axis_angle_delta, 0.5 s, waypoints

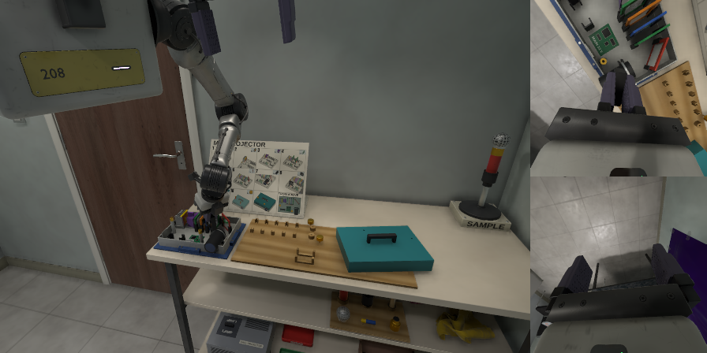R 437 51 651, 5 14 -99, 91 40 11, 94. L 49 263 144, -42 12 -90, 28 96 0, 14. Base. Camera 702 -264 640, -56 72 -41, 80 60 -4

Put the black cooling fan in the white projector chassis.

left position: -12.2 -4.6 0.5; rotation: -0.01 0.00 1.00 34.3; gripper: 0.8
base: 0.0 0.0 0.0
